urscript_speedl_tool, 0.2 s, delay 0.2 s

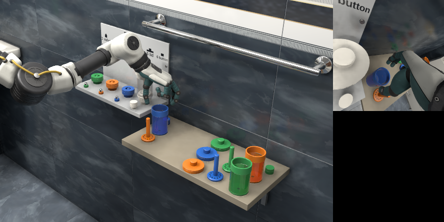R -11 643 1310, 0 100 0, 100 0 5, 67, tips 15 6 124, 24 88 125, 6 88 125, -10 40 66, -22 39 59. Base. Camera 760, 1 46 89, 100 -2 0

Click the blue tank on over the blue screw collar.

speedl(in_tool([-0.001, 0.000, 0.066, 0.00, 0.00, 0.00]), a=5)
rq_move(76)
set_thumb([0.000, 0.000, 0.000])
set_index([0.000, 0.000, 0.000])
set_middle([0.000, 0.000, 0.000])
set_ring([0.000, 0.000, 0.000])
set_little([0.000, 0.000, 0.000])
set_base([0.000, 0.000, 0.00])
